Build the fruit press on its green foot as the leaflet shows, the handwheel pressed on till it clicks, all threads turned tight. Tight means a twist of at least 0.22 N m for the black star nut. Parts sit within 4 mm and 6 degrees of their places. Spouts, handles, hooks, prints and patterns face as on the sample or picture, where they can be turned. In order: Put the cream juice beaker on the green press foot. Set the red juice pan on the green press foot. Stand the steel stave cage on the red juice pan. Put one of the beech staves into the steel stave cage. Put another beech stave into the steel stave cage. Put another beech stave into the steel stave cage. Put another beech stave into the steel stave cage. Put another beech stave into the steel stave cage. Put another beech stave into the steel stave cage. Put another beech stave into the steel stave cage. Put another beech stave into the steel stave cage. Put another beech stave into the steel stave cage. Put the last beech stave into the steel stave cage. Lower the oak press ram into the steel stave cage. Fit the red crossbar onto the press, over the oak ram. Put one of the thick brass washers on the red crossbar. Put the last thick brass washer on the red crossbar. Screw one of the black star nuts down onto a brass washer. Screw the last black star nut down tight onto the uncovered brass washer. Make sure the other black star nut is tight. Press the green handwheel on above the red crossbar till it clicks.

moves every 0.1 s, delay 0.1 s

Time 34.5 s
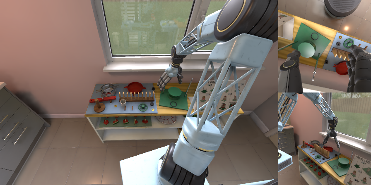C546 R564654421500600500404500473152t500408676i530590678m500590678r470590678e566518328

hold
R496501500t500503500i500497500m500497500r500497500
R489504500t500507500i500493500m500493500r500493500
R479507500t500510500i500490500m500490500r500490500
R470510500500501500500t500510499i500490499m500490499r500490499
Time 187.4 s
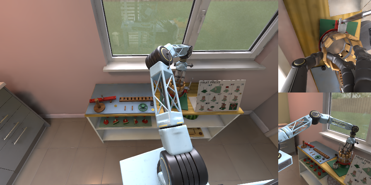C546 R596677469498600491479490403004t500486675i530598676m500513677r470594676e526581388

R500507499
hold
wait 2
R499501500t500509497m500484493
Rt500503499m500494498
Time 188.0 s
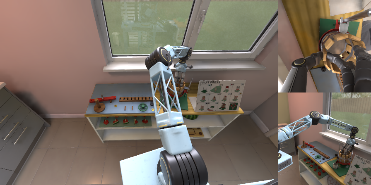C546 R596679469499600491479491403004t500486675i530598676m500513677r470594676e526582388

Rt500499500m500501500
hold
Rt500499500
R500500500t500499500m500500499
R500493500t500497500i500502499m500503500r500502499
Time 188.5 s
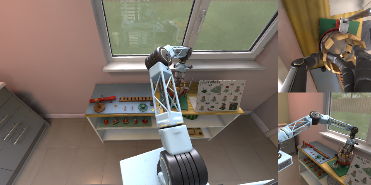C546 R596680469499600491479491403008t500484675i530598676m500515678r470594676e526582388

R500486500t500492500i500510494m500507500r500511495
R500481500t500489500i500515491m500511500r500520489
R498479499500499500500t500487500i500516490m500511500
R489475497500495501500t500487500i500515489m500511500r500515490
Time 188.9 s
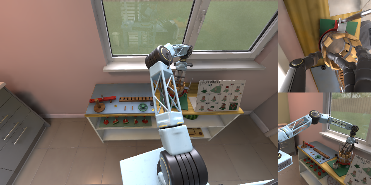C546 R596674469499600491479491403024t500476676i530609669m500523678r470608669e526579387

R477471493500491501500t500488500i500511491m500511500r500512492
R467470490500487501500t500489500i500508493m500510500r500510493e474475484
R460469488501484501500i500505495r500506495e469471480
R457470487501483501500
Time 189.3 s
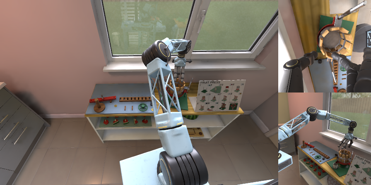C546 R587663466498600491492491401047t500464676i530622660m500535678r470622659e519571382

R456472487500483501500r500502498
R456482487500483501500i500501499r500504496
R455493487500482502500
R454501486500482502500i500501500
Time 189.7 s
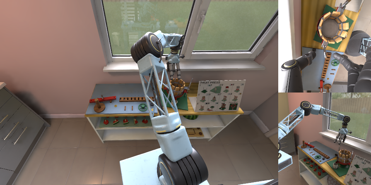C546 R568652461499600493518493402055t500460676i530624657m500538678r470622660e507558371

R454505486500482501500e475488480
R454508486500482501500r500504496e475490480
R454509486500482501500e478489481
R455509487501482501500e481488481
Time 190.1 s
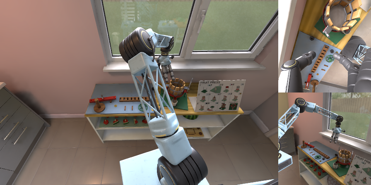C546 R548654455499600493544494410055t500460676i530625656m500538678r470622659e496551362

R454510486501482501500e482490481
R454510486500482501500e483491481
R455509486500482501500e485492482
R455509487501482502500e485492482
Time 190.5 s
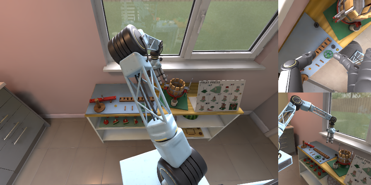C546 R528659449500600494567496426055t500460676i530625657m500538678r470622659e488547354

R454509486501482502500
R454509486500482501500
R455509486500482501500
R454509486501482501500
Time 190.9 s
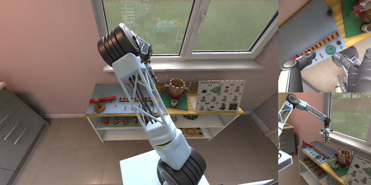C546 R508663443499600495585498447055t500460676i530625657m500538678r470622659e482544346

R455509486501482501500
R454510486501481501500
R454510486501482501500
R455509486500482501500
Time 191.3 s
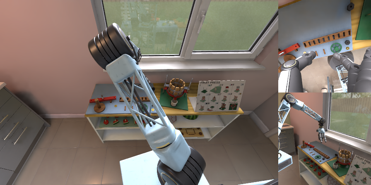C546 R485668437499600496597500477055t500460676i530625657m500538678r470622659e475542338

R455509486500482501500e486503489
R455510486501482501500
R454509486501482501500
R454509486501482501500
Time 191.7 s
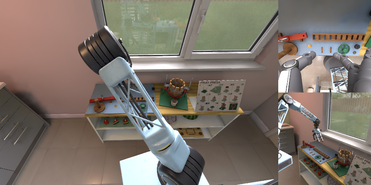C546 R468671431500600497600500500055t500460676i530625657m500538678r470622659e471542334

R455510487501482500500
R454510486501482500500
R454509486500482501500
R455509486500482501500
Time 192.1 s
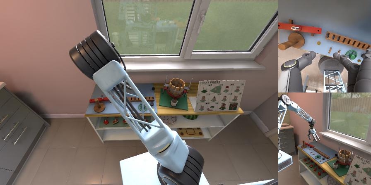C546 R448675426500600498596500528055t500460676i530625657m500538678r470622659e465544331

R455509486501482501500
R454510486501481501500
R455510486501482501500e484512494
R457509487501483501500
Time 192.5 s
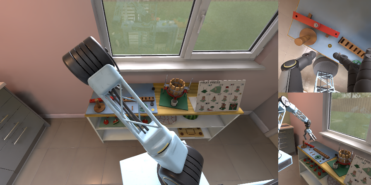C546 R425680419500600499582500557055t500460676i530625657m500538678r470622659e458550328

R460508488501484500500
R467507490500486500500
R474505492500489501500
R482503494500493501500
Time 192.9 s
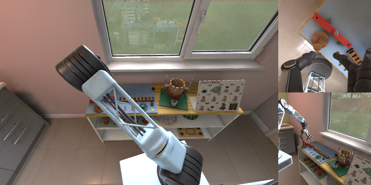C546 R411683415501600500569500572055t500460676i530625657m500538678r470622659e454553327

R489502496500496501500
R495501498500498500500
R499500500
hold
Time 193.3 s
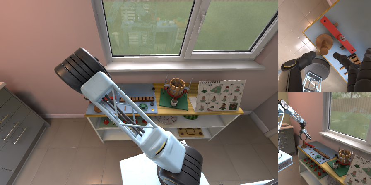C546 R405684413500600500563500577055t500460676i530625657m500538678r470622659e452555327

hold
R499505500t500503500m500497500r500503497
R498511500t500505500m500496500
R498516500m500496500
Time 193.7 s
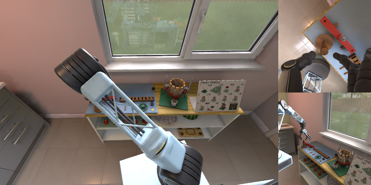C546 R405685413500600500563500577054t500460676i530625657m500538678r470622660e452556327

R500517500t500505500m500496500r500503497
R500513500t500505500m500496500
R500509500t500505500m500496500
Rt500505500m500496500
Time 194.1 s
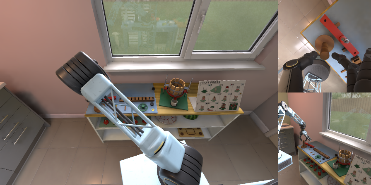C546 R404692413500600500563500577044t500465676i530625657m500532678r470621660e450559329

R501502500t500505500m500496500
Rt500505500m500496500
Rt500505500m500496500
Rt500505500m500496500
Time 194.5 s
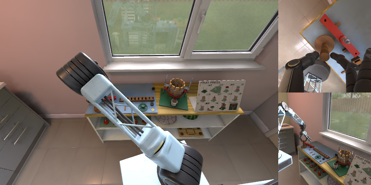C546 R404693413500600500563500577031t500472676i530625657m500527678r470621661e450560329

Rt500499500m500496500
Rt500503499m500496499
Rt500512496i500497503m500483494r500501499
Rt500521492i500493506m500471488r500497502
Rt500524491i500491508m500467485r500494505
R500499500i500492506m500466485r500494505
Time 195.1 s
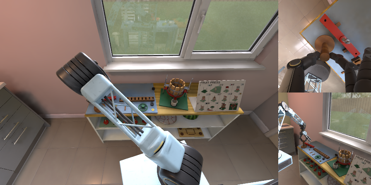C546 R404693413500600500563500577025t500475675i530621661m500524677r470616664e450560329

Rt500523491i500492506r500495503
R500496500i500493505r500496503
R500491500i500497502r500496503
R501484500r500495503
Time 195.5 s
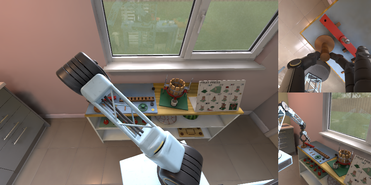C546 R404692413500600500563500577025t500476675i530608671m500524677r470610669e450559329

R501478500r500498501
R509475500
R525477501m500466484r500497501
R540481501
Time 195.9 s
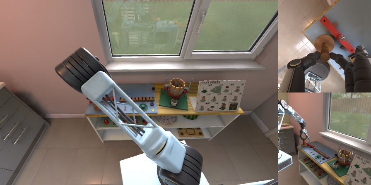C546 R407683413500600500563500578025t500476675i530605672m500524677r470607671e453555327

R550485502r500495503
R554488502500499500500r500494503e524475498
R556489502e524477499
R556489502e525479500
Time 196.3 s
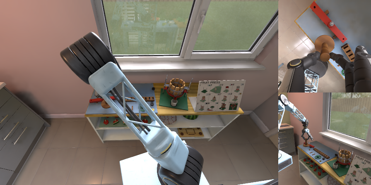C546 R429677414500600501563500578025t500476675i530605672m500524677r470600674e463543326

R555489503r500497501
R555489504499499499500
R555488504r500497501
R555488504
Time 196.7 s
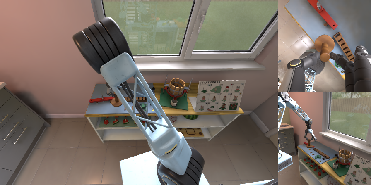C546 R453673415500600500562500579025t500476675i530605672m500524677r470596676e475534326

R554488504500499500500
R554488505
R555488505
R555488505
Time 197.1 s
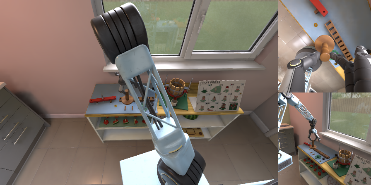C546 R476668417499600500561500579025t500476675i530605672m500524677r470595676e487527327

R554487506500499499500e520491502
R554487507
R553487508
R554487508
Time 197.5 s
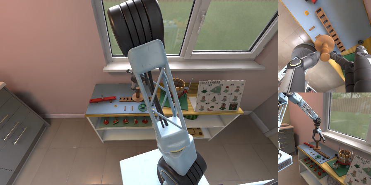C546 R503662420500600500560500580025t500476675i530605672m500524677r470595676e500522328

R554486509500499500500
R553486510
R553486510500499499500
R553485511
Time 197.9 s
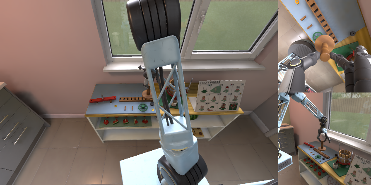C546 R523657423499600500559500581025t500476675i530605672m500524677r470595676e508520330

R552484512500499500500
R552484514
R552484515500499499500e515505512
R551483516500499499500
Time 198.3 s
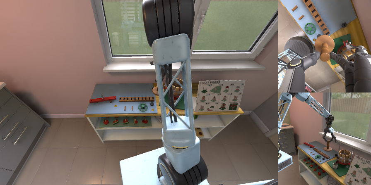C546 R549650429500600500558500582025t500476675i530605672m500524677r470595676e518521335

R550483517500499500500
R550486520500499500500
R550492523500499499500
R548497525500499499500
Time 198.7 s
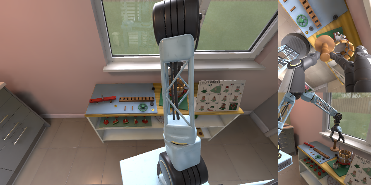C546 R568644436500600500557500582025t500476675i530605672m500524677r470595676e525523341

R546499527500499500500
R540499526501498500500
R531499524
R521498519
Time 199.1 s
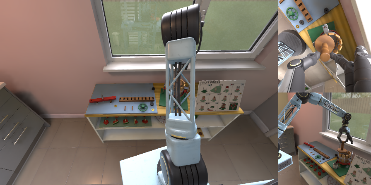C546 R587643447500600499555501584025t500476675i530605672m500524677r470595676e534531352

R514499514
R508499508
hold
hold
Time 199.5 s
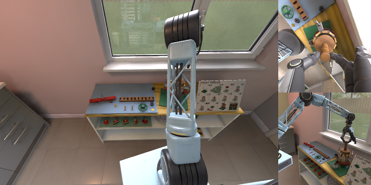C546 R593643452500600500555500584025t500476675i530605672m500524677r470595676e538536358

hold
hold
R499506499500499499500
R498514499501499499500e493503503
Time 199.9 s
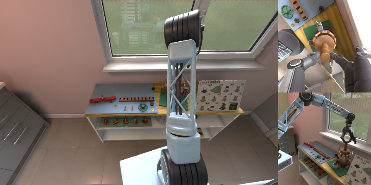C546 R593643452500600500555500584025t500476675i530605672m500524677r470595676e538536358

R498522499501500499500e494506506
R499527499
R500527500
R500525500
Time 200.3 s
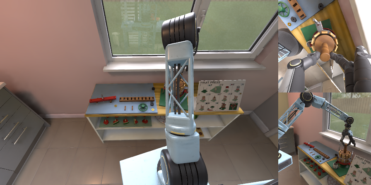C546 R592653452501600501554498584025t500476675i530605672m500524677r470595676e537538360

R500523499
R500522499
R500524500
R499525500
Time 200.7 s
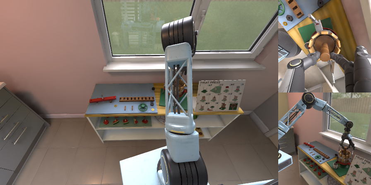C546 R592664452501600501554498584025t500476675i530605672m500524677r470595676e537542364

R500520500
R500515499
R500510499
R500507500
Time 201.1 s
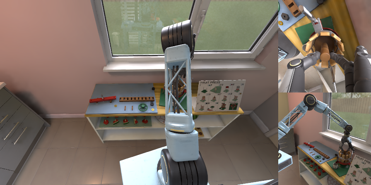C546 R592673452501600501554498584025t500476675i530605672m500524677r470595676e538545367

R500503500
R500501500
hold
hold
R500501500t500511496i500501499m500482493
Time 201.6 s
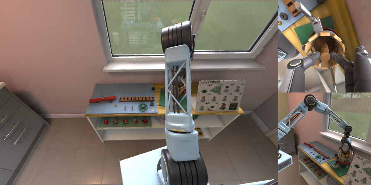C546 R592674452501600501554498584025t500476675i530605672m500524677r470595676e538546368

R499502500t500500501i500501500m500499500
Rt500499500i500501500m500501500
hold
Rt500499500
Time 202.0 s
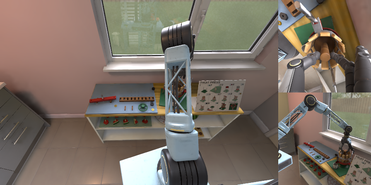C546 R592675452501600501554498584029t500474676i530605672m500526678r470595676e538546368

R500500500t500499500i500501499m500500499r500502499
R500496500t500494500i500503498m500504500r500504498
R500491500t500490500i500512492m500508500r500515492
R500486500i500510493r500520488
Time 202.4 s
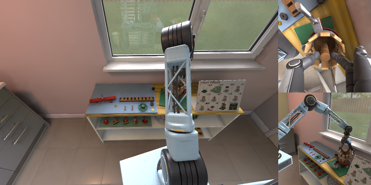C546 R592674452501600501554498584034t500471676i530604673m500528677r470597675e538546367

R500485500t500495500i500514489m500504500r500519488
R500487500i500509493r500515489
R500491500i500509493r500510493
R500495500r500506495
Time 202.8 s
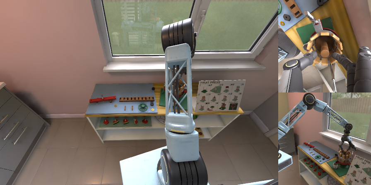C546 R592668452501600501554498584046t500464676i530614666m500534678r470620661e538543365

Rr500503497
Ri500505496
Ri500505496
Ri500507494m500500501
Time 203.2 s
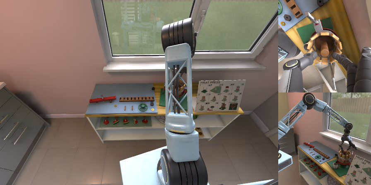C546 R592667452501600501554498584046t500464676i530619662m500534678r470624657e538543365

Rt500492503i500500499m500508503r500496504
Rt500473506i500488509m500522505r500485512
Rt500455503i500477515m500542502r500474517
Rt500452498i500472516m500543499r500472517
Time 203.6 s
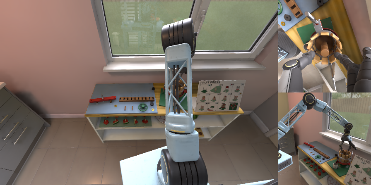C546 R592667452501600501554498584075t500450680i530616664m500548682r470616664e538543365

Rm500530497r500480511
Rt500481495m500518496
Rm500509497
Rr500498500
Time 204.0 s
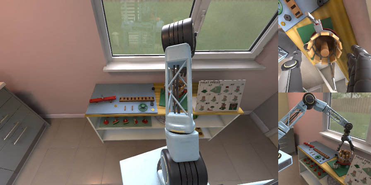C546 R592667452501600501554498584152t500410677i530592678m500587679r470592678e538543365

R500499500t500500499i500497500m500500499r500498500
R495494499t500504499i500494500m500495500r500495500
R488488498500499500500t500507499i500492500m500492500r500492500
R478481497500497500500t500509499i500491500m500491500r500490500
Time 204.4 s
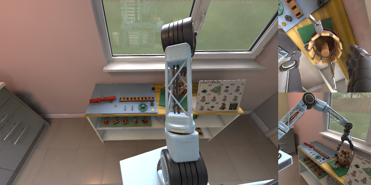C546 R590666452501600501554498584151t500412677i530586678m500586678r470587679e537542364

R468476497500496500500t500510499i500490500m500490499r500490499
R460474497500495500500t500509500i500489500m500490500r500490500e478484483
R455474496499495500500t500507500i500489500m500490500r500490500
R450482495499494500500t500506500i500489500m500489500r500489500
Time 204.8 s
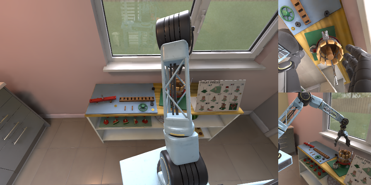C546 R576656451501600502549498587127t500423676i530573678m500573678r470574678e531536358

R447491494499494500500t500506500i500489500m500489500r500489500
R445498494499494500500t500507500i500489500m500489500r500489500
R445502495500493500500t500508500i500489500m500489500r500490500
R446508495500493501500t500509500i500489500m500489500r500489500
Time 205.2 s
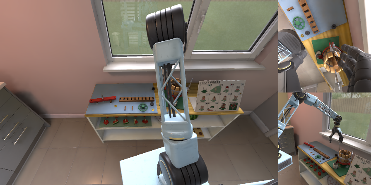C546 R553652449502600501540499591107t500430676i530560678m500560678r470560678e521531351

R448513495499494501500t500509500i500489500m500488500r500489500
R449518495499494500500t500510500i500488500m500488500r500489500
R449520494500494500500t500510500i500489500m500489500r500489500e477505498
R449519494500494501500t500510500i500495500m500495500r500495500e477506498
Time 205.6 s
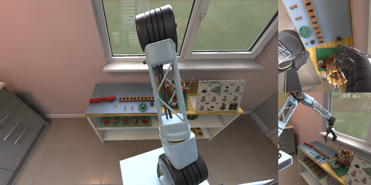C546 R530659446502600500531499595083t500440676i530546678m500546678r470547678e513531348

R449519494500494501500t500510500i500496500m500496500r500495500
R450520495500494500500t500510500
R449520494500494500500t500510500
R449520495500494501500t500505499i500496499m500496499r500496499
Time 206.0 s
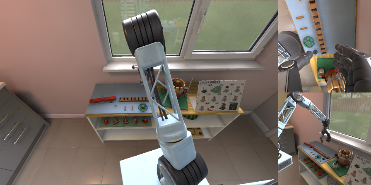C546 R508667444501600500522499597067t500451676i530541678m500541678r470542678e503534348

R450519495500494501500t500501500i500499500m500499500r500499500
R450519495500494500500t500502500
R448519494500494500500t500503500m500501500r500501500
R449520494500494501500i500501500m500501500
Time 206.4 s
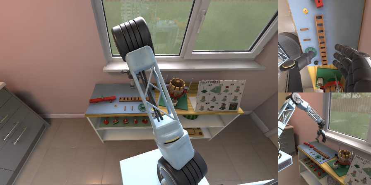C546 R483677442501600500512500599061t500455676i530540678m500540678r470540678e491540349

R450520495500494501500
R449520495500494501500e474517500
R449520494500494501500
R449519494500494500500
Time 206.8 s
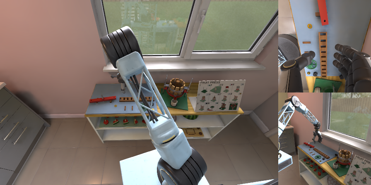C546 R460686440500600500503500600060t500457676i530541678m500540678r470540678e480548349

R451519495501495500500
R450520495501494501500
R449520494500494501500
R450520495500494501500
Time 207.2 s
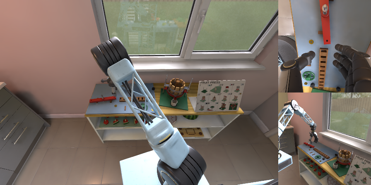C546 R438694438501600500495500600060t500457676i530541678m500540678r470540678e470557350

R449520495500494501500
R451518495500494501500
R455517495501495501500
R463515496501496501500
